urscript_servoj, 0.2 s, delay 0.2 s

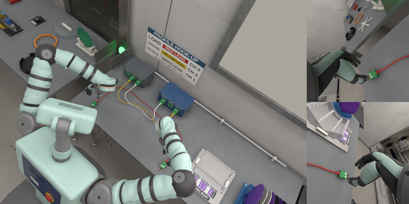R joints 145 75 -126 115 -115 130 -62, 452 -316 874, -11 4 -99, -42 -91 1, 39, tips 13 14 104, 18 65 106, 3 65 105. L joints 149 56 -125 114 -101 117 -55, 464 214 875, -11 -2 -99, 19 -98 -1, 38, tips 13 -14 105, 17 -65 105, 3 -65 105. Torso joints 93. Base. Camera 93 -355 1900, 47 24 -85, 62 -77 12
servoj([2.5348, 1.3166, -2.2044, 2.0088, -2.0088, 2.2660, -1.0736]) # right
rq_move(133) # right
set_thumb([0.013, 0.014, 0.104]) # right
set_index([0.018, 0.065, 0.106]) # right
set_middle([0.003, 0.065, 0.105]) # right
servoj([2.6028, 0.9814, -2.1855, 1.9848, -1.7574, 2.0360, -0.9597]) # left
rq_move(134) # left
set_thumb([0.013, -0.014, 0.105]) # left
set_index([0.017, -0.065, 0.105]) # left
set_middle([0.003, -0.065, 0.105]) # left
set_torso([0.093])
set_base([0.000, 0.000, 0.0000])

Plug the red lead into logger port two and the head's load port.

servoj([2.4898, 1.2984, -2.2452, 1.9973, -1.9941, 2.2154, -1.2786]) # right
rq_move(134) # right
servoj([2.5532, 0.9530, -2.2081, 1.9777, -1.7530, 2.0043, -1.1674]) # left
rq_move(133) # left
set_thumb([0.013, -0.014, 0.104]) # left
set_index([0.017, -0.066, 0.105]) # left
set_middle([0.003, -0.065, 0.106]) # left
